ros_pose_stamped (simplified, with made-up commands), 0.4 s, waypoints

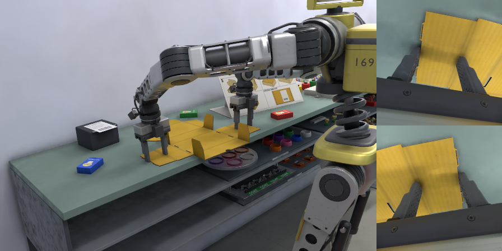R 411 -134 14, 1 6 -100, -26 -96 -6, 61. L 518 270 14, -1 -6 -100, -26 -96 6, 61. Base. Camera -286 1100 487, 59 -74 -31, -80 -60 -7
right_pose: {position: {x: 0.4109, y: -0.1342, z: 0.0143}, orientation: {x: -0.991, y: 0.131, z: -0.004, w: 0.028}}
right_gripper: {position: 0.0613}
left_pose: {position: {x: 0.5184, y: 0.2704, z: 0.0143}, orientation: {x: 0.991, y: -0.130, z: -0.002, w: 0.029}}
left_gripper: {position: 0.0606}
base: {forward: 0.0000, left: 0.0000, turn_left: 0.000}

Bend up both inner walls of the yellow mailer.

right_pose: {position: {x: 0.4120, y: -0.1294, z: 0.0201}, orientation: {x: -0.991, y: 0.128, z: -0.006, w: 0.048}}
right_gripper: {position: 0.0599}
left_pose: {position: {x: 0.5172, y: 0.2657, z: 0.0202}, orientation: {x: 0.990, y: -0.128, z: -0.006, w: 0.050}}
left_gripper: {position: 0.0597}
base: {forward: -0.0001, left: 0.0001, turn_left: 0.000}
